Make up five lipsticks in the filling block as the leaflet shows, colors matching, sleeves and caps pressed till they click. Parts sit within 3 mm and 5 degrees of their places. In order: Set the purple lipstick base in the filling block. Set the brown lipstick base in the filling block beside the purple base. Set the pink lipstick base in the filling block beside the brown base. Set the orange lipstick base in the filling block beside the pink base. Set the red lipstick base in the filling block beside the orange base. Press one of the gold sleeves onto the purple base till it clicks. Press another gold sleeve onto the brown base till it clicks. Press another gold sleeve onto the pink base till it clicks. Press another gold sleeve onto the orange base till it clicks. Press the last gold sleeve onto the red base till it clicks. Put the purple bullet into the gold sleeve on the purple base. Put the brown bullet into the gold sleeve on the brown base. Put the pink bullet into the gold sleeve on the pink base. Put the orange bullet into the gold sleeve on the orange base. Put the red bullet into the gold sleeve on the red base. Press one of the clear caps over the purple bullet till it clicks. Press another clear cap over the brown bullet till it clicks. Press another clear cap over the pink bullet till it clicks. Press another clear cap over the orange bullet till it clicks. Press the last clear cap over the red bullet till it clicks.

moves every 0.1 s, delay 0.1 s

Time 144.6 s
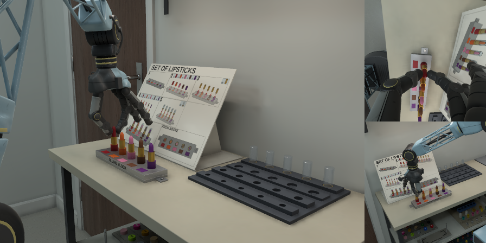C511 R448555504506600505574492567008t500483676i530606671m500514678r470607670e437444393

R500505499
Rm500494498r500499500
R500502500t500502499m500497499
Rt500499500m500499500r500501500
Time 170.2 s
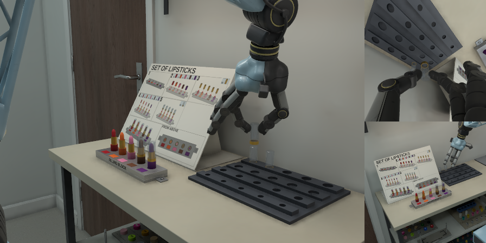C511 R540542457500594535401494515014t500481674i530599675m500518677r470599675e453441369

R431495521500495501500r500496502
R431496522500496501500
R431498523500496501500
R432498524500495501500
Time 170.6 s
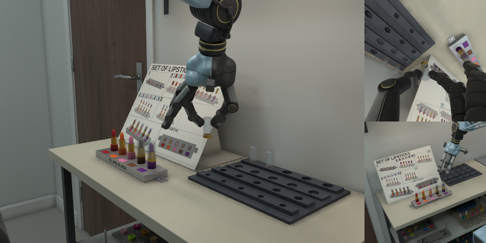C511 R512540464498594535401494510014t500481674i530599675m500518677r470595676e438438364

R434499526500495501500
R435499528500495501500
R437500528500495500500
R441501528500495500500
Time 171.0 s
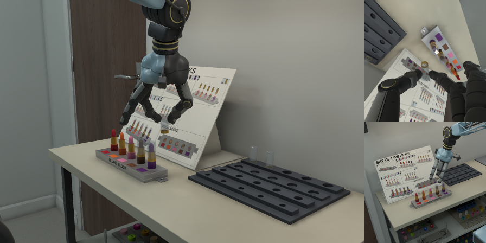C511 R485540474496594534400494503014t500481674i530599675m500518677r470594677e429437360

R449502524500496501500
R460504519500496501500
R475505513
R488505506501498501500
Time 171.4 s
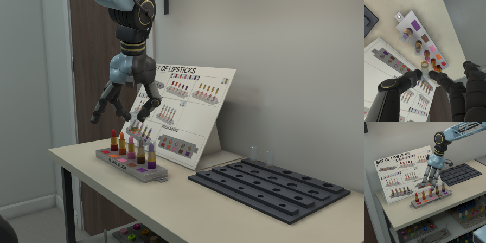C511 R466541483494594534400494498014t500481674i530599675m500518677r470594677e427437360

R497504501
R501502499
hold
hold
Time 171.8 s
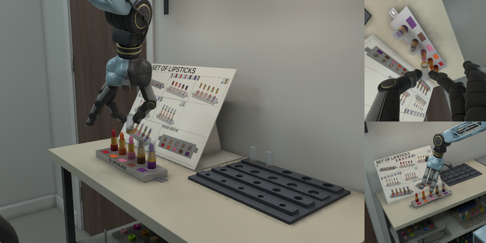C511 R464542484493594534400494497014t500481674i530599675m500518677r470594677e427437360

hold
hold
R501505500
R501511500
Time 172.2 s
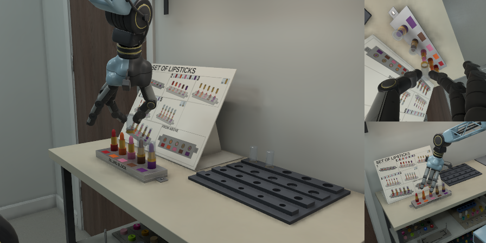C511 R464542484493594534400493497014t500481674i530599675m500518677r470594677e427437360

R501515501
R500514500
R500513500
R500512499
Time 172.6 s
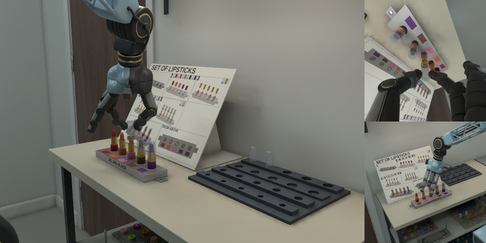C511 R464548484493594534400493497014t500481674i530599675m500518677r470594677e429437362

R500513500
R500515500
R500516500
R500515499
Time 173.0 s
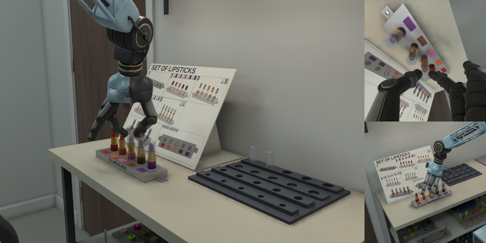C511 R464554484493594534400493497014t500481674i530599675m500518677r470594677e431437364

R500512499
R500509500
R500509500499500500500
hold
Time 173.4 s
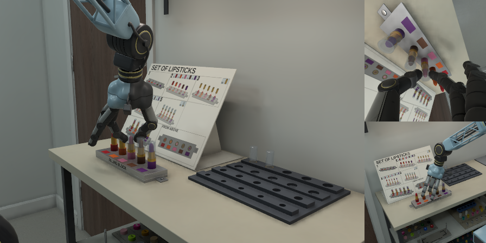C511 R464556484493593535400494497014t500481674i530599675m500518677r470594677e432437366

hold
R500510499
R500511499
R500511499
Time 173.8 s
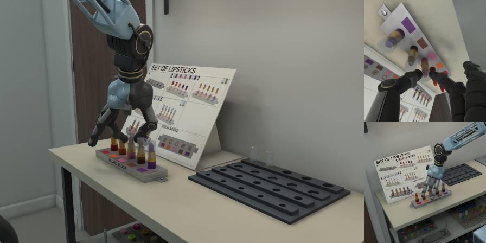C511 R464557484493594535400494496014t500481674i530599675m500518677r470594677e432437366

hold
hold
R499504499t500516493m500473488
R499499499t500499500m500499500
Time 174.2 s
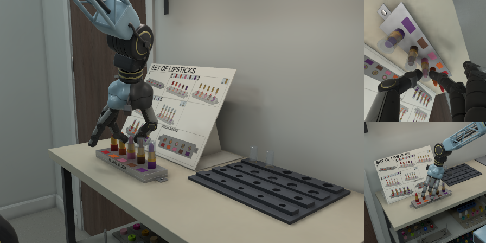C511 R464557484493594535400494496014t500481674i530599675m500518677r470594677e432437366

R500498500m500499500
Rm500500499
Rt500500499m500500499
hold
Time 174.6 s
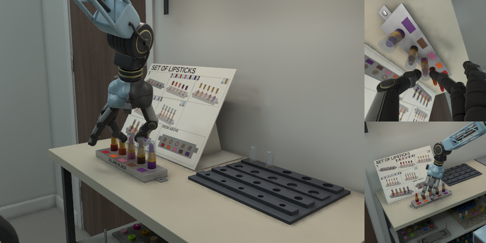C511 R464556484493594534400493497019t500479674i530599675m500520677r470594677e432437366

Rt500497500m500502500
Rt500497500m500502500
R500490500m500502500
R500474500i500510494m500502500r500511494
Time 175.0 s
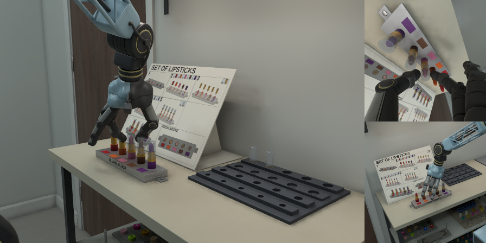C511 R464556484493594534400493497023t500476674i530599675m500522677r470594677e432437366

R510466494t500498501i500515491m500502501r500519490
R528473485500502500500t500497502i500515490m500502501r500523486
R545484475500503500500i500517487m500501500r500520485
R552492467500503500500t500502500i500510492m500494499r500510491
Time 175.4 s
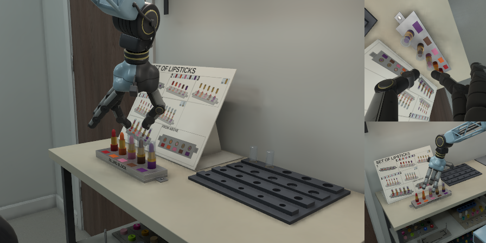C511 R469546482493594534400494497027t500474675i530612667m500524678r470613667e429437361

R554496461500502500500t500501500i500509493m500499500r500508493
R554498458500502500500t500503499i500503497m500497499r500506495
R555500458499502500500t500499501i500502498m500502501
R556501459499503499500i500502498m500502501r500504497
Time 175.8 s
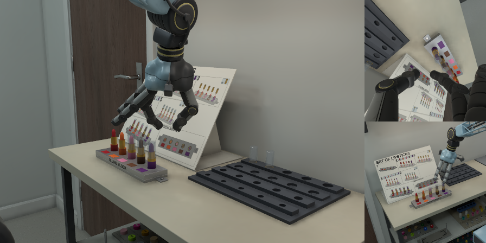C511 R493543465494594535400493501024t500475675i530622659m500522677r470622659e429437359

R559503464499503499500i500505496
R562503470500503499500
R565505482500503500500i500502498
R567507494
